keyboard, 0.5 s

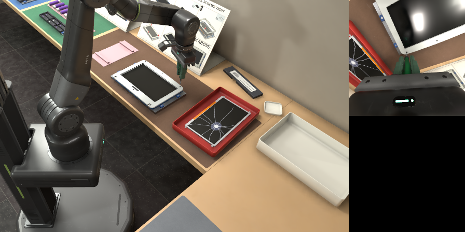R 71 807 1007, -1 100 -1, -44 0 90, 17. Base. Camera 900, 4 72 69, 100 -5 0

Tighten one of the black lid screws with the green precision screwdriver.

> f16 x17
